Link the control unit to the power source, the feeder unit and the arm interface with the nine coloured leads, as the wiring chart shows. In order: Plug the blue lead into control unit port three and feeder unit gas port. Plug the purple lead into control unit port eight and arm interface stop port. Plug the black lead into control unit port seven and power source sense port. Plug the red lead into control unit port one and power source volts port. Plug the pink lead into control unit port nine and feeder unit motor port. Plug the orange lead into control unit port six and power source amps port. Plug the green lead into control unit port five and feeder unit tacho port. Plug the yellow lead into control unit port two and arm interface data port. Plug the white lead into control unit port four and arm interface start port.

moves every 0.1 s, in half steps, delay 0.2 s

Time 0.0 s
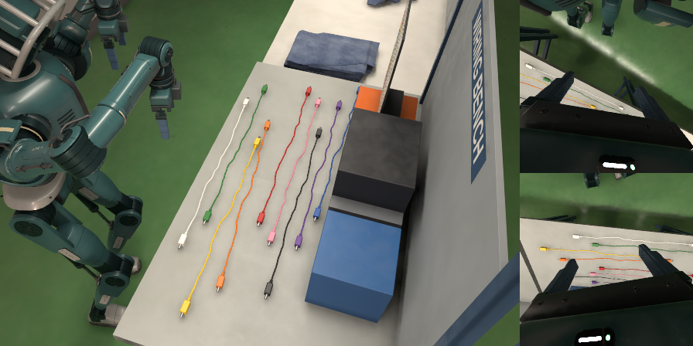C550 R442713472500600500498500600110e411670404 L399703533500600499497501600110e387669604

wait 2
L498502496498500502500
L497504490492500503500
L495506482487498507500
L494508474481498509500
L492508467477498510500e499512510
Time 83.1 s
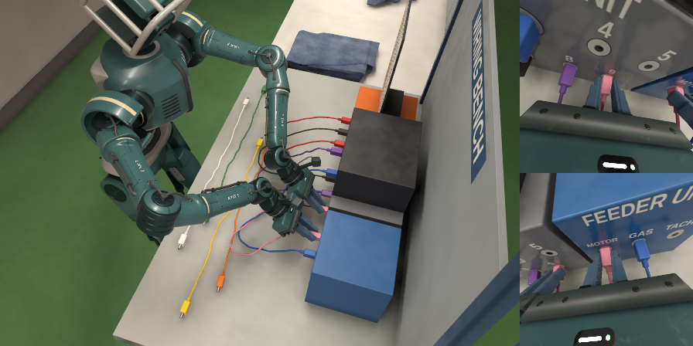C550 R542774422574563477470500405025e446708395 L554781453567567467471483406028e512710537

hold
hold
R496496502 L490490505
R486488505 L473472514
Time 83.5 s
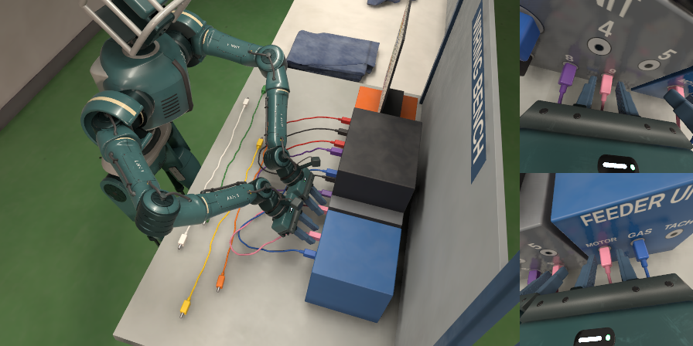C550 R542774422574563477470500405036e446708395 L554781453567567467471483406036e512710536

R469476508500502500500 L454450525e506448522
R451468509500506500500 L438434534
R440474500498516500500 L427426539502500500500
R433488485498530500500 L425424539
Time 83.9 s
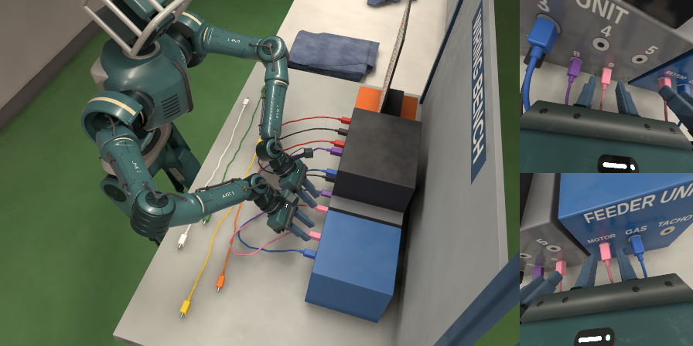C550 R537770423574563476469500405036e443707394 L546773457567567467471483406036e513704539

R434502473500540500508 L427426541
R438512468500542500500 L427426541500498500500
R440514468500544500500 L436442560502486500508e487446517
R438516468500544500500 L450472591506468500500e489458513
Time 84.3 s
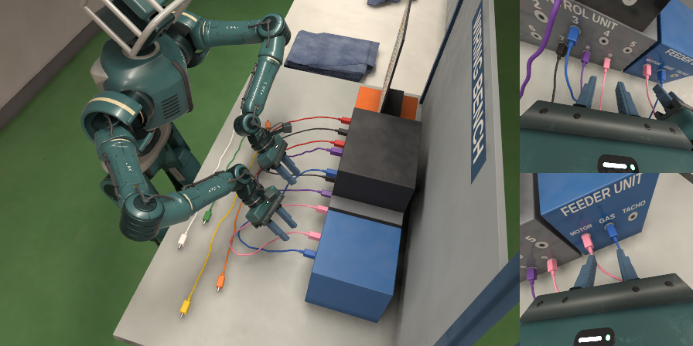C550 R521769418565562457445500417044e438707391 L528755466567567467471483406036e512687548

R438516468500544500500 L468502616508454499500e495480510
R438516468500544502500 L483526629510444499500e502502504
R440514470498544502500 L493538634510438499500e508514505
R440514470498542500500 L493540634510438499500e511522509
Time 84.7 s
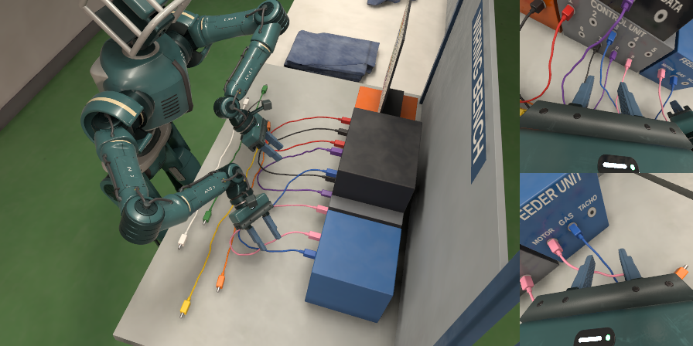C550 R508772411548562438421500439044e438710391 L519754489573567492501488401044e511682551

R438514470500542500500 L491542636510438499500e511520513
R436514472500544500500 L489542638510438499500e505506510
R436516472500544500500 L487540635510436499500e509510519
R438516472500542500500 L485538635510436499500e518526535
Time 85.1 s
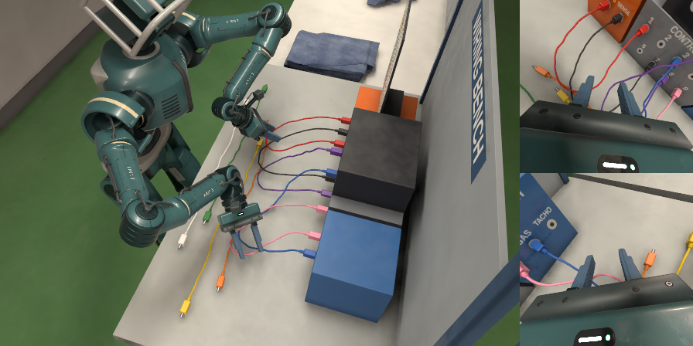C550 R494775405526562426406500467044e437713391 L517763518569566529544494410044e513685553

R440518474500542502500 L483546631510438499500e521540542
R444520476498540502500 L483552625510440499500
R455524481498530500500 L487554595508454501500
R475524490500516500500 L493552550504476500500
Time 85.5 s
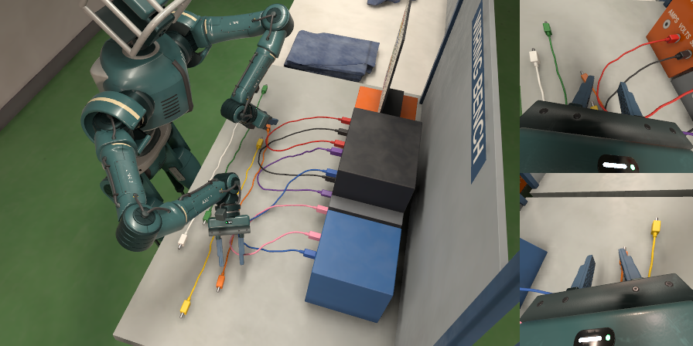C550 R483778400505562421400500494044e435715390 L514771543551563558576498435044e516690559

R490520497500508500500 L497540516
R498516500 L498524502
R500508500 L500512500
L500506500
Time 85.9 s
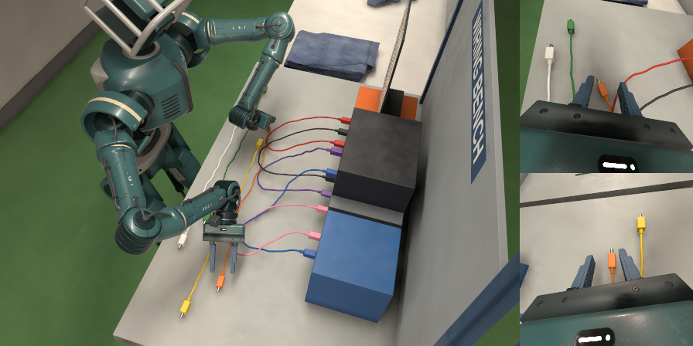C550 R477783398495561421400500506044e434719390 L512781553541561567585500448044e519699564

hold
hold
hold
R498512494500500500491 L502510502500492500500
R495526488 L504522506500482500500
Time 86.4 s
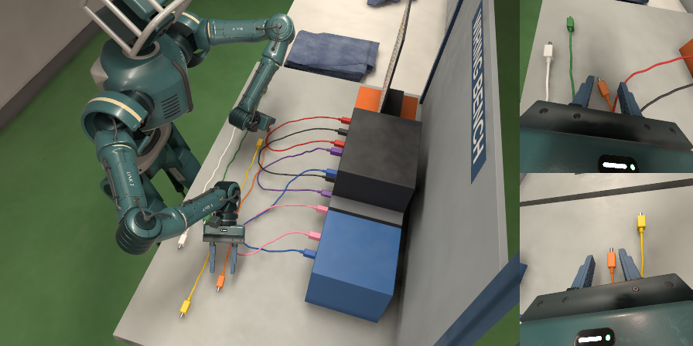C550 R478783398495561421400500506044e434719390 L512782553541561567585500448044e519700564

R493534485e496508500 L505534508500474500500
R495536490e500506500 L505540510500472500500
R498530494 L504538506500480500500
R500524498 L502532502
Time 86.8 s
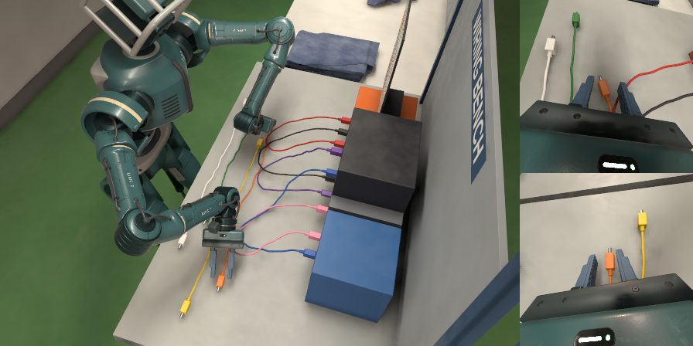C550 R476788396495561421400500506035e434720390 L513786554533561572591500458044e519703564

R500514500 L500518500
hold
hold
R500500500500500500465 L500500500500500500460
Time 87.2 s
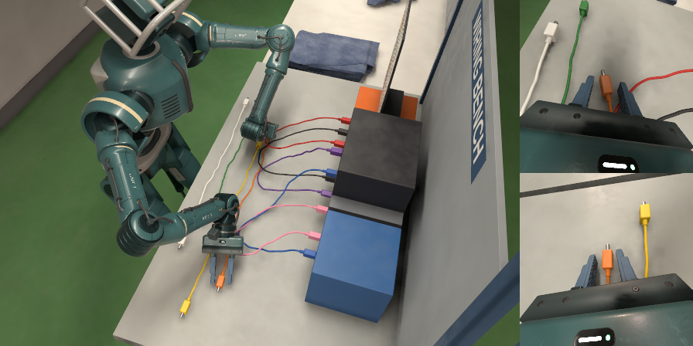C550 R476793395495561421400500506035e435722391 L513793555526561575594500467044e520709564

L500500500500500500460
L500500500500500500460
hold
hold
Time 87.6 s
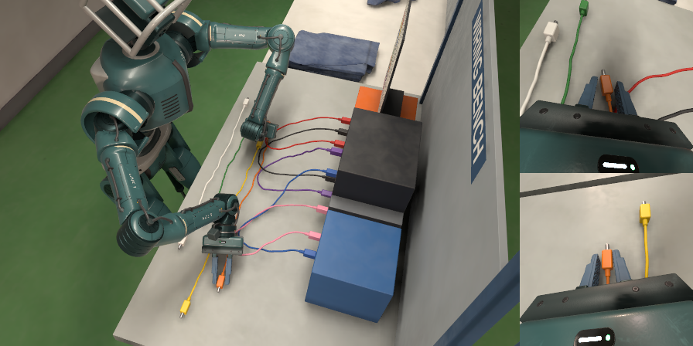C550 R476793395495561421400500506018e435722391 L513793555526561574594500467024e520709564

hold
hold
hold
R498474504502496500500 L492474495
R495448508502492500500 L485448491
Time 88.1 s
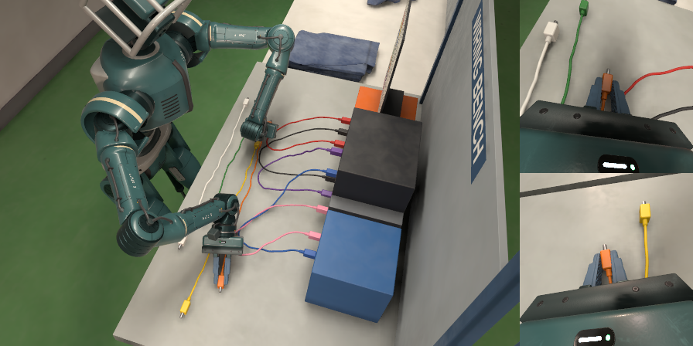C550 R476793395495561421400500506017e435722391 L513793555526561574594500467017e520709564

R491442511502494500500 L480442495
R487448519502496500500 L484450505
R479456539 L490456523500502500500e496462524
R470464562500502500500e534472508 L495462544
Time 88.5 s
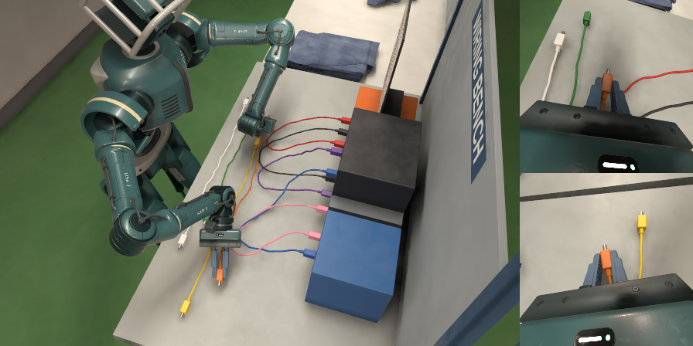C550 R475783397499563422400500502017e430717388 L510783554527562574594500466017e519702566

R464468592500504502500 L503468568500504500500
R462468610498506502500 L512472589502506500500
R476468611e629428575 L521472598502508500500
R495470606498500502500e620440588 L529472596502510500500
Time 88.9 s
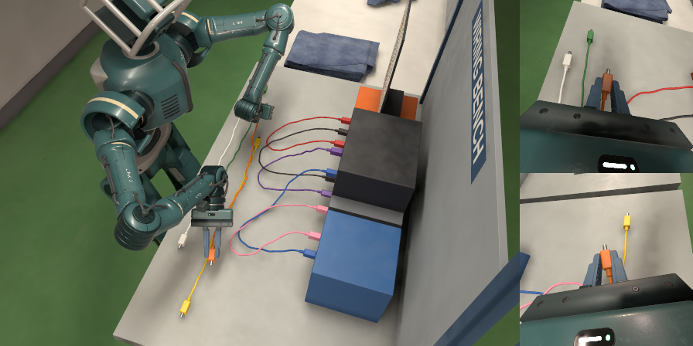C550 R468775413499563423400500502017e445709394 L509775565529562573593500464017e518693580

R509474605500492502500e607446604 L534474593502512500500
R519478602500486500500e594438617 L538478591502514500500e442504642
R523478600500482500500e576430625 L542480591500518500500e416546671
R525478600502478500500e555428632 L544480591500518500500e390570671
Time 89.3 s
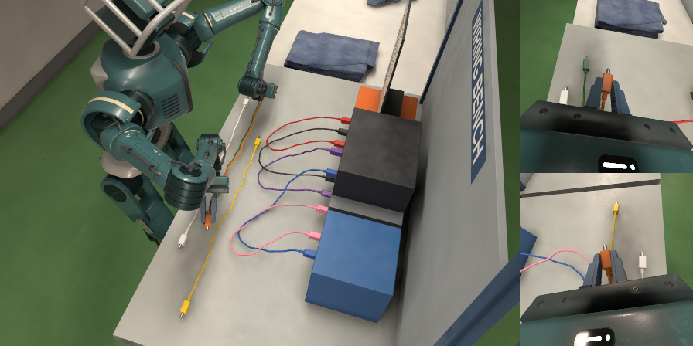C550 R467770433500562422400500500017e463699410 L515770583533562571591500457017e511688598

R527478598502474500500e535426635 L546478589502518500500e367584649
R533478597500470500500e517432627 L554472588502520498500e353596620
R541476597500466498500e507456605 L562470586502522498500e354602588
R551474600502460496500e503476578 L574470587502524500500e376584554
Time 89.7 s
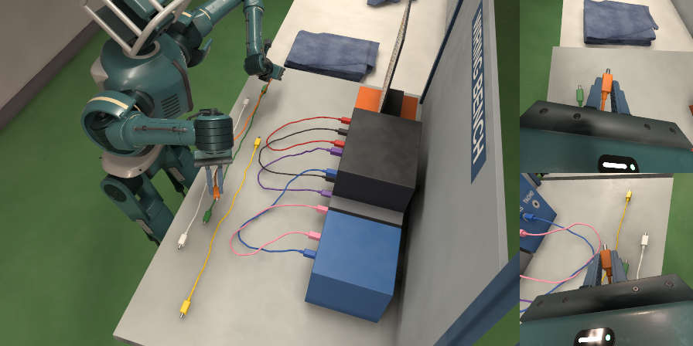C550 R473765454513562423401500483017e476684439 L524766602542563565584500446017e488701633

R561474602504454496500e500484562 L586468588502526500500e408548530
R567476601504450494500 L593472579502526498500e443516516
R573480597505450492500 L594478563502528498500e474506506
R586486592507448490500 L599484545502528500500e506498498
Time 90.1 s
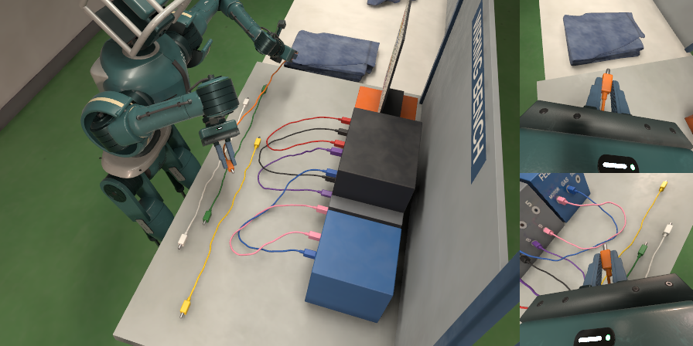C550 R484759476536563431411502455017e477677458 L539760621553563557573500432017e462718646

R596488587511448491500e502506502 L604488533500528500500
R601490571513452491500 L599492519500528498500
R602494555513456491500 L590494506500530498500
R602508535515460489500 L572500475500532500500
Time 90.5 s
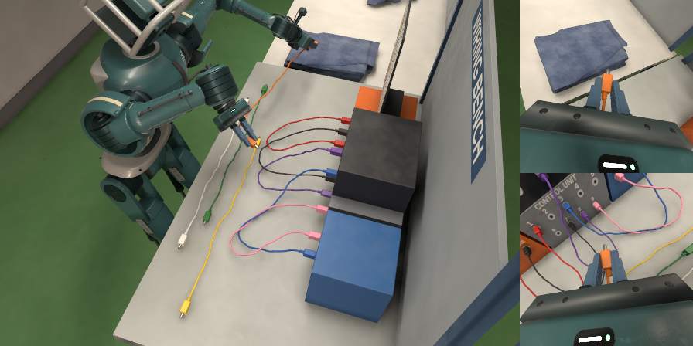C550 R501755497562562453434510426017e476676464 L559756632563562546558500419017e462717647

R601526519517464489500 L552508443500534500500
R598544505517468491500 L532518410500536500500
R594556496517474493500 L516524385500540500500
R585558488514484495500 L501526368500542500500
